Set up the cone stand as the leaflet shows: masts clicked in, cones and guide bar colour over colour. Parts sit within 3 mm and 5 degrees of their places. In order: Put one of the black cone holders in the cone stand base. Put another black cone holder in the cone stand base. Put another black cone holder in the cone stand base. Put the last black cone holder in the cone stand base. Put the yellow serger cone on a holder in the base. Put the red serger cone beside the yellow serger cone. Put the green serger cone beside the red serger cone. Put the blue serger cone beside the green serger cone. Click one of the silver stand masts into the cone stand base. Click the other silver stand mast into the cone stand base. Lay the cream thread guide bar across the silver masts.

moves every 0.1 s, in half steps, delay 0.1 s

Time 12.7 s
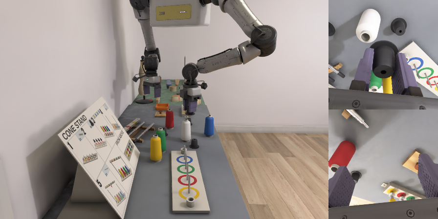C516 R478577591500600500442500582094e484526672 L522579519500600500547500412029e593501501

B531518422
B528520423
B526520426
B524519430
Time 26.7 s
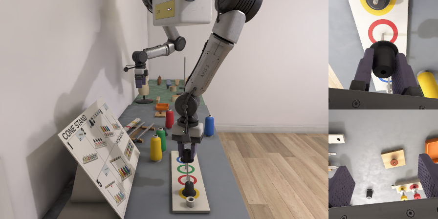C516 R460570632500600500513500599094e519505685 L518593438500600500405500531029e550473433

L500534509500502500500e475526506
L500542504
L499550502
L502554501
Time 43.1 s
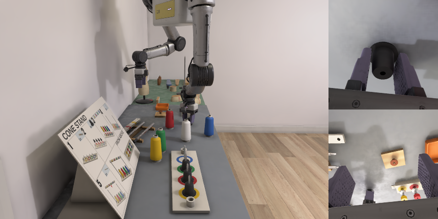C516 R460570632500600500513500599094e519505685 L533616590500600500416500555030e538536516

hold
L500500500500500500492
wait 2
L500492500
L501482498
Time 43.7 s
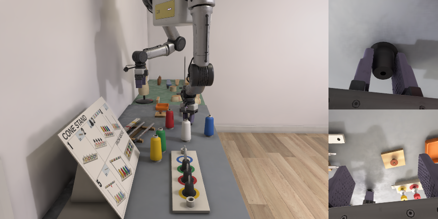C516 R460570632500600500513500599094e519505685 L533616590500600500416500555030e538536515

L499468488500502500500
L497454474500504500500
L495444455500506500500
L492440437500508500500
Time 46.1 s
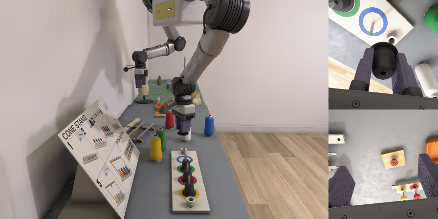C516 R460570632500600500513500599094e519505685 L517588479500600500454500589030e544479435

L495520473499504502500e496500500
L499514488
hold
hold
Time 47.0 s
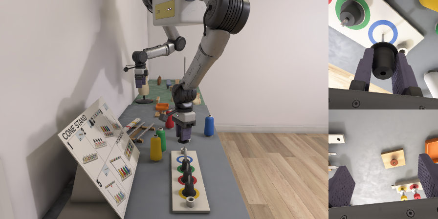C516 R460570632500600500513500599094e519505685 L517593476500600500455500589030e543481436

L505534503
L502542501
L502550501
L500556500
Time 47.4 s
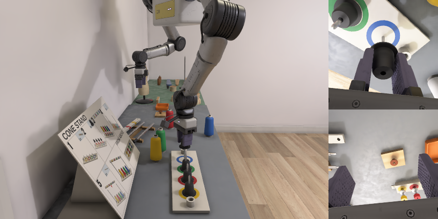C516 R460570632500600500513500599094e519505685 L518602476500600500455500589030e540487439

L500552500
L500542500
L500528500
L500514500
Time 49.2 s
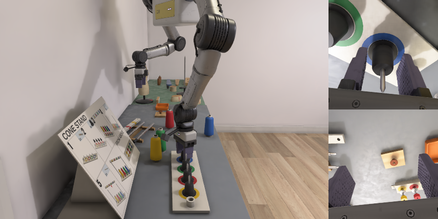C516 R460570632500600500513500599094e519505685 L518610476500600500455500589046e538491441

L491436500500492500500
L485432499500484500500
L473438501500476500500
L463448503501470498500
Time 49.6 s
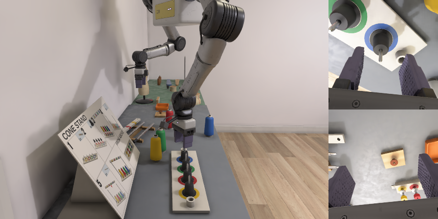C516 R460570632500600500513500599094e519505685 L515596476500600500448500585063e542482436

L453458502501466498500
L448468502500466500500
L444476502500466500500
L444480502500464500500
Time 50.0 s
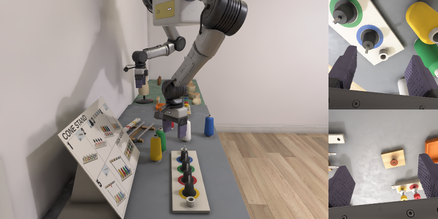C516 R460570632500600500513500599094e519505685 L505587477500600500428500569072e540480435

L444484502500464500500
L448490502500464500500
L453502502500466500500
L462512502500470500500
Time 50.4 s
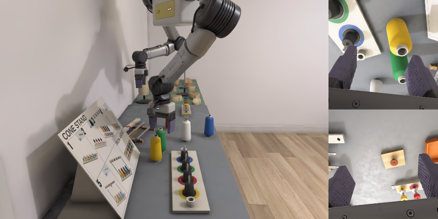C516 R460570632500600500513500599094e519505685 L493585477501600500412500547072e535482436

L472518502500478500500
L482520500497484501500
L491516500500490500500
L498512499500496500500
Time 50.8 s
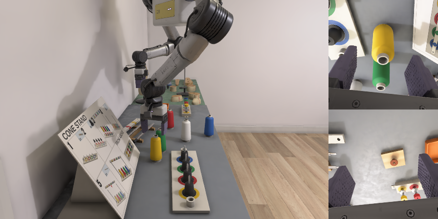C516 R460570632500600500513500599094e519505685 L487588477501600500405501532072e532486438

hold
L500502500
hold
hold
L500504504
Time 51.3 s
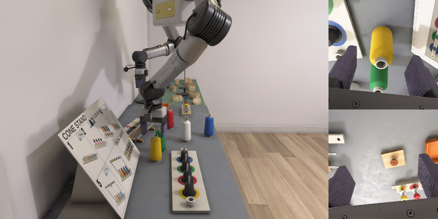C516 R460570632500600500513500599094e519505685 L487590477500600500405500531072e532487439

L503510508
L505522513
L506532516e486518511
L506540516
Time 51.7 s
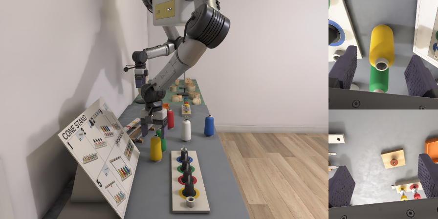C516 R460570632500600500513500599094e519505685 L488594480500600500405500531072e530490440

L504542511500502500500
L502540505
L499532502499500502467
L500522500
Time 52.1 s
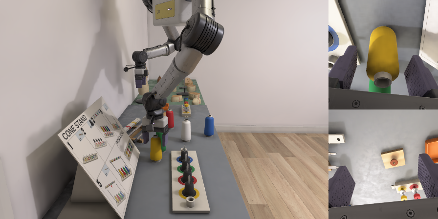C516 R460570632500600500513500599094e519505685 L489603481500600500405500532072e528495444

L501512498500500500500
hold
hold
hold
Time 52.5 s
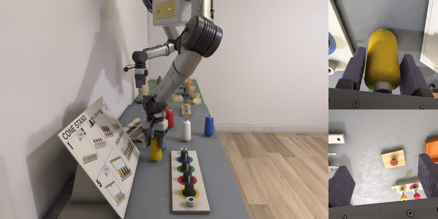C516 R460570632500600500513500599094e519505685 L489604481500600500405500532043e527496445

hold
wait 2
L500494500
L501484498
L504470491500496500500
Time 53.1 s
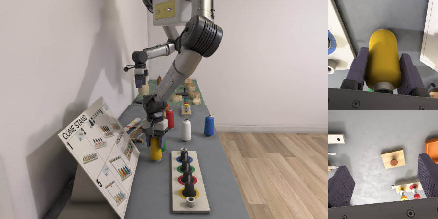C516 R460570632500600500513500599094e519505685 L489603481500600500405500532042e528495444

L509460480500492500500
L518452462500486500500
L526448446500480500500
L533448430500474500500
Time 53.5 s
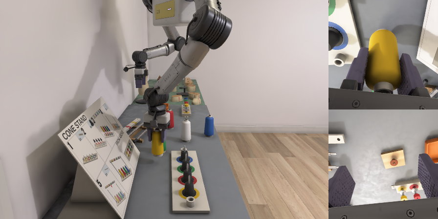C516 R460570632500600500513500599094e519505685 L493593473500600500402500522042e536486438

L538452421500470500500
L542458416500468500500
L542462416500468500500
L543466414500466500500
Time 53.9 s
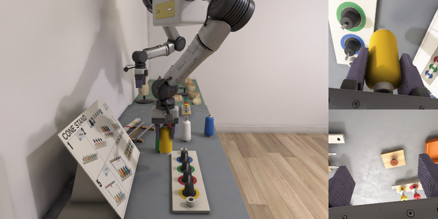C516 R460570632500600500513500599094e519505685 L501583455500600500400500498042e549474433

L544472412500466500500
L543478410500466500500
L541484409500466500500
L537492413500470500500
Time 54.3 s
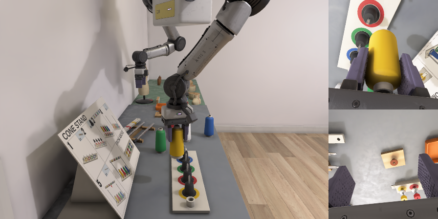C516 R460570632500600500513500599094e519505685 L511578435500600500404500472042e558465433

L533498421500474500500
L526504437500480500500
L519510456498486499500
L509512476498492499500
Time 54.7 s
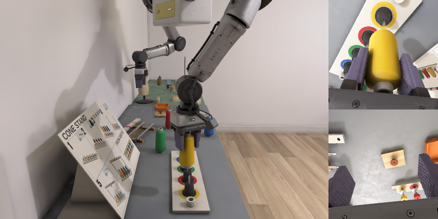C516 R460570632500600500513500599094e519505685 L517579421500600500410500457042e560464433

L502510490e492500498
hold
hold
hold
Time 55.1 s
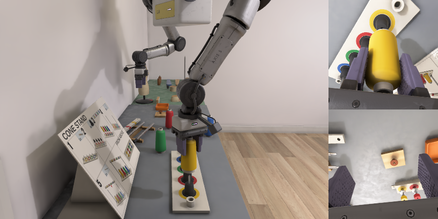C516 R460570632500600500513500599094e519505685 L517580420500600500410500456042e558464432

L502510501502498501500
L502522501
L501542503
L502556501
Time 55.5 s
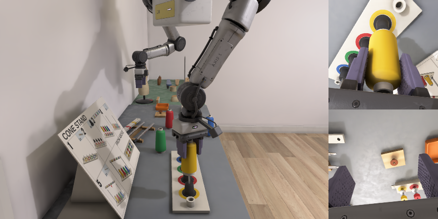C516 R460570632500600500513500599094e519505685 L518585420500600501411500455042e556468433

L502560501
L502556501
L500546500
L498534499
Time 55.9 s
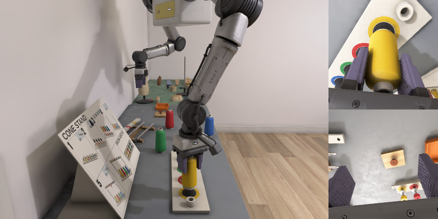C516 R460570632500600500513500599094e519505685 L518597420500600501411500455042e550478435

L500522500
L500514500
hold
hold
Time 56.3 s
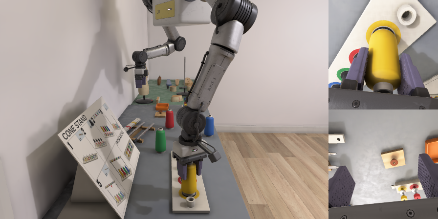C516 R460570632500600500513500599094e519505685 L518601420500600500411500455042e548480436

L500500500
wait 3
L499500502500500500516
hold
hold
L500500500
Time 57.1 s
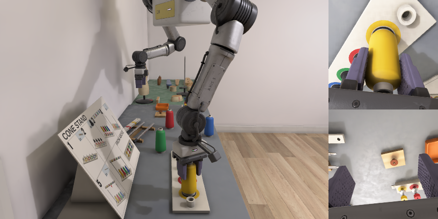C516 R460570632500600500513500599094e519505685 L518601420500600500411500455045e548480436

hold
hold
hold
L500494500
L500486500
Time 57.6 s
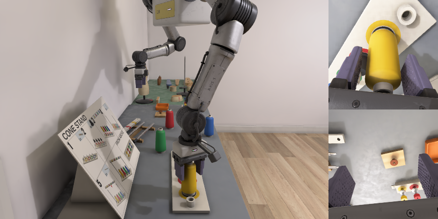C516 R460570632500600500513500599094e519505685 L518601420500600500411500455058e549480436

L501470503
L500454504500498500514
L499446517500494500500
L498446537500490500500
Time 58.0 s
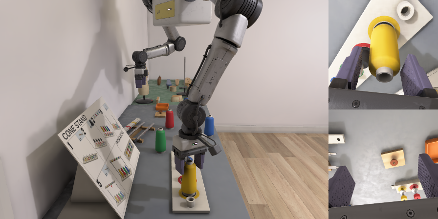C516 R460570632500600500513500599094e519505685 L518593421500600500411500454058e554472434

L497458563501486498500
L495474580501482498500
L493486594500478500500
L494490601502474501500
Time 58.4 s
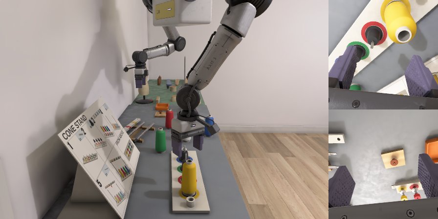C516 R460570632500600500513500599094e519505685 L517584436500600500417500444072e559468434

L495490604502474501500
L494490601500474500500
L493492603500474500500
L495492604500474500500
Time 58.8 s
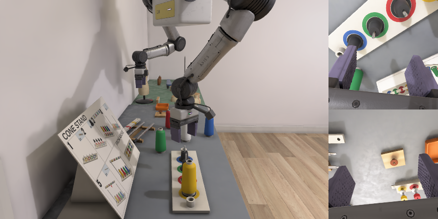C516 R460570632500600500513500599094e519505685 L515582458500600500430500429072e559472435

L495494604500474500500e487534509
L493496603500472500500
L493498603500472500500
L496498602503470499500
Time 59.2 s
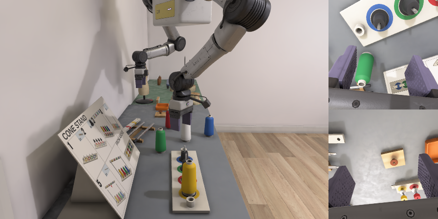C516 R460570632500600500513500599094e519505685 L514581481500600500446500416072e556482438

L496500602502470501500
L493500603500470500500
L495500604500470500500e476570542
L493500603500472500500
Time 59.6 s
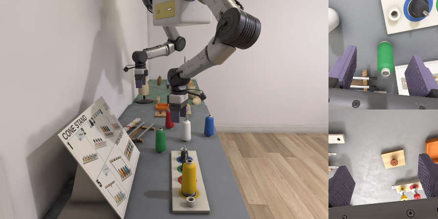C516 R460570632500600500513500599094e519505685 L513581504500600500466500406072e552496446

L494502601500472500500
L495502604501474498500
L495504604501476498500
L493508603500478500500
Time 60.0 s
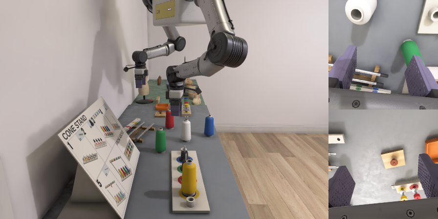C516 R460570632500600500513500599094e519505685 L512581527500600500486500401072e549513460

L496510602500480500500e484562581
L496508602500480500500e483558583
L494508601500480500500e487552589
L494510601500480500500e491546593
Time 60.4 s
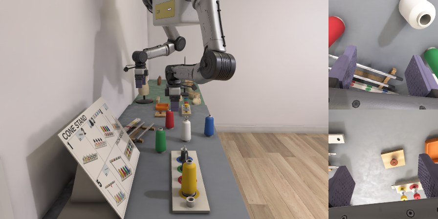C516 R460570632500600500513500599094e519505685 L510583550500600500503500400072e545526479

L496512598500480500500e494538592
L495514590502482501500e495532586
L495516571502486501500e494522568
L497516549500490500500
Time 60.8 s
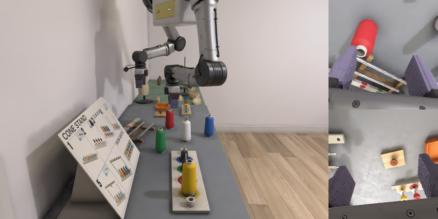C516 R460570632500600500513500599094e519505685 L509586570500600501517501401072e544533498

L500514529
L501512512
L499508502
hold
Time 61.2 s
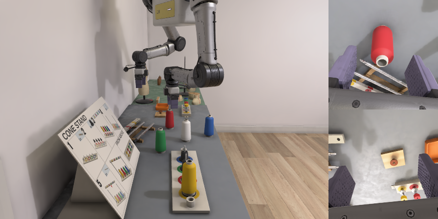C516 R460570632500600500513500599094e519505685 L509589576500600500520500402072e544534502

hold
hold
L496506498
L491512496
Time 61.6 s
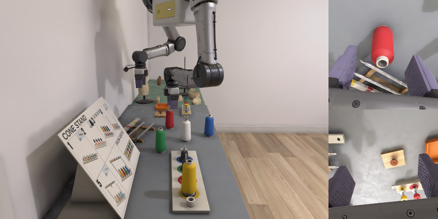C516 R460570632500600500513500599094e519505685 L509589576500600500520500402072e544534502

L485522495499498502500
L483532494
L486540496
L490544498
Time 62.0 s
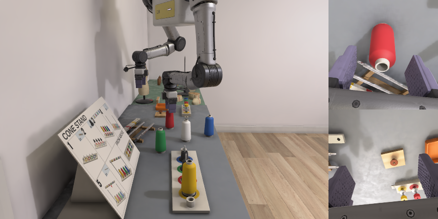C516 R460570632500600500513500599094e519505685 L505596574500600500521500402072e542534503

L494542499
L498534499500500500467
L502522501e492500503
L502512501
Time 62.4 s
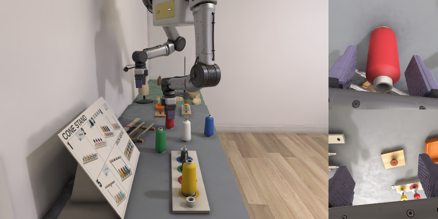C516 R460570632500600500513500599094e519505685 L505604574500600500521500402072e541534505

hold
hold
hold
hold
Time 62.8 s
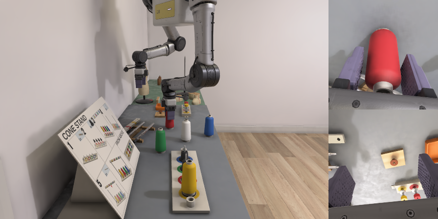C516 R460570632500600500513500599094e519505685 L505604574500600500521500402046e540534505

hold
hold
L500494500
L501484498500500500495
L501470489
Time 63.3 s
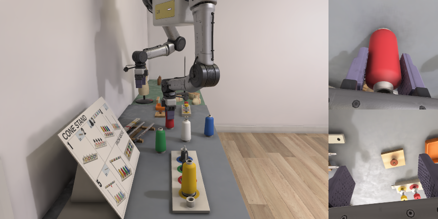C516 R460570632500600500513500599094e519505685 L505603574500600500521500402043e541534504

L500462476500496500500
L502456454500492500500
L501452436500490500500
L501454419500488500500e521476428
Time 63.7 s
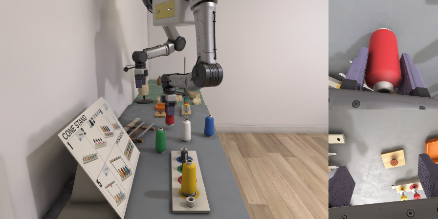C516 R460570632500600500513500599094e519505685 L505594567500600500525500403043e545532495

L502458408500488500500e523470420
L502458403498486499500e527464420
L503458404498486499500e528460423
L503458406500486500500e527454424
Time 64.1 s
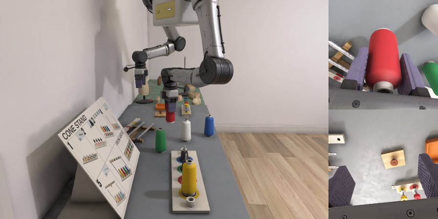C516 R460570632500600500513500599094e519505685 L505584547500600500534500406043e550524477

L503460406500486500500e528448427
L503464404500484500500e530442428
L506472403500484500500e531438431
L511480401500482500500e534434434
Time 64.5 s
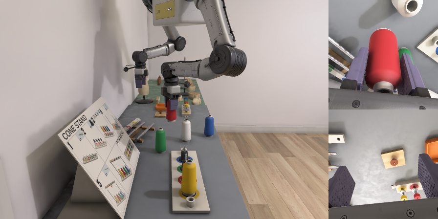C516 R460570632500600500513500599094e519505685 L506576526500600500545500411043e557511461

L514486400500482500500e534428438
L515494399500480500500
L516498397500480500500
L518500398498480499500
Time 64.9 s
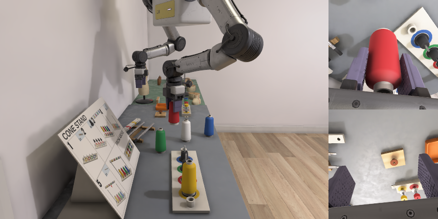C516 R460570632500600500513500599094e519505685 L509574503500600500558500418043e564495449

L518500398498480499500
L518500398500480500500
L519500396499480502500
L518500398499480502500
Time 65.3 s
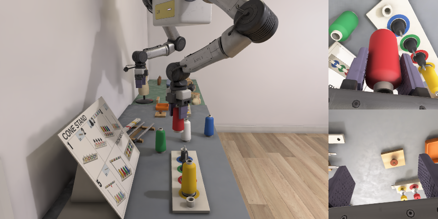C516 R460570632500600500513500599094e519505685 L513574481500600500569500428043e569480442

L515502399500482500500
L513504398500484500500
L513506398500484500500
L511510401500486500500
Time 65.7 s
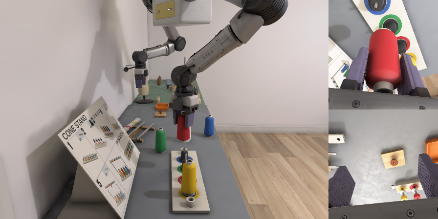C516 R460570632500600500513500599094e519505685 L517575458500600500579500438043e571470438

L509514411498490499500
L506516432498492499500
L504518453500494500500
L503516475
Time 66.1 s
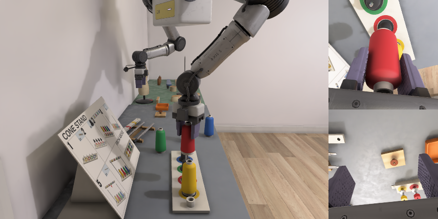C516 R460570632500600500513500599094e519505685 L518578440500600500583500445043e570469438

L502512490
L501506498
hold
hold
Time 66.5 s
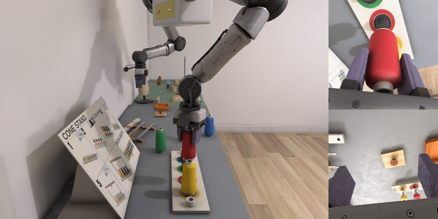C516 R460570632500600500513500599094e519505685 L519580438500600500583500445043e570470438

L499510502
L496522503
L496540503e484532506
L497554501
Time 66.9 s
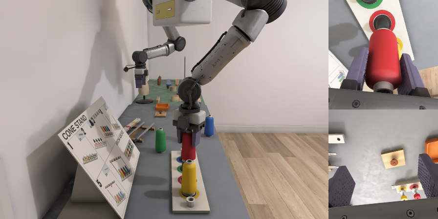C516 R460570632500600500513500599094e519505685 L518584439500600500584500445043e568474439

L496560500
L499558502
L500546500
L501534498
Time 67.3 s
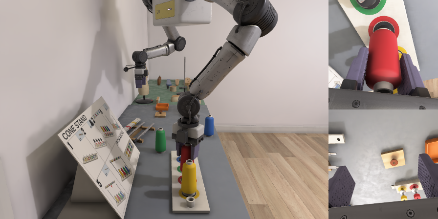C516 R460570632500600500513500599094e519505685 L518596439500600500583500445043e565484442

L500522500
L500512500
L500506500
hold
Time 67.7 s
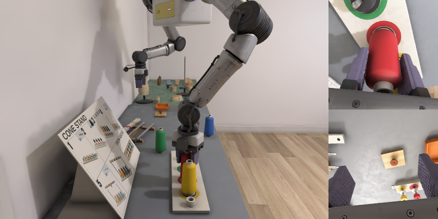C516 R460570632500600500513500599094e519505685 L518601439500600500583500445043e564487443

hold
L500500500
hold
hold
hold
L500500500500500500515
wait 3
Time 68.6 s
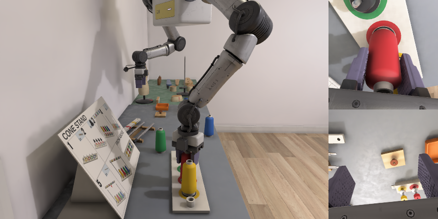C516 R460570632500600500513500599094e519505685 L518601439500600500583500445043e564487443

hold
hold
hold
L500494500
